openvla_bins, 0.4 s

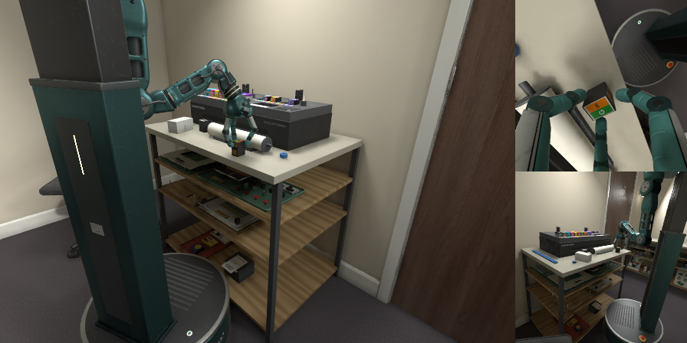R -71 -108 970, -2 92 39, -99 -8 13, 49, tips 0 -33 153, 29 17 153, -28 16 153. Base. Camera 1107, 2 -92 -38

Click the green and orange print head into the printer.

128 128 128 128 128 128 67 128 132 128 124 126 128 132 126 128 128 128 128
